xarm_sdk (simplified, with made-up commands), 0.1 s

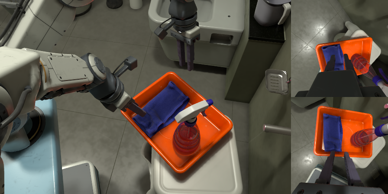R 585 187 716, 39 5 -92, 40 -91 12, 26. L 769 298 719, 4 -23 -97, 43 -87 23, 24. Camera 551 -170 1353, 9 52 -85, 97 -25 -6
right.set_servo_cartesian([585.1, 186.8, 716.5, 172.8, -21.9, 26.7])
right.set_gripper_position(281)
left.set_servo_cartesian([769.2, 297.8, 719.4, 166.8, 3.8, 25.1])
left.set_gripper_position(258)

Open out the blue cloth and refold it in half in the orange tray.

right.set_servo_cartesian([584.9, 187.2, 718.6, 172.7, -21.9, 26.7])
left.set_servo_cartesian([769.2, 297.7, 719.5, 166.8, 3.7, 25.1])
